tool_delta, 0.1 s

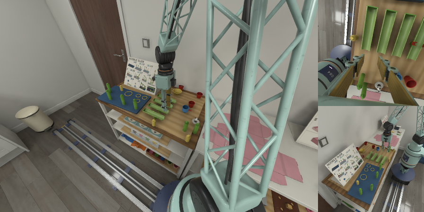R 54 515 553, 7 99 -9, 46 5 89, 50. Base. Head -20 43. Camera 666, 0 68 73, 100 0 0

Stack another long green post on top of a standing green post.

R444490504501497516500 B500500500
